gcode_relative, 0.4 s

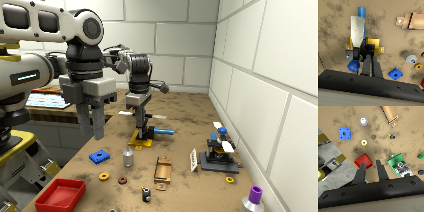R 391 -189 1023, 0 0 -100, 91 -41 0, 29. L 459 52 939, 1 9 -100, -24 -97 -9, 5. Base. Camera 553 -536 1210, -5 94 -33, 100 6 3

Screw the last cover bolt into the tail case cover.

T2 G91 G1 X0.1 Y0.5 Z0.1 A-0.1 B1.5 C-14.3 S20.4
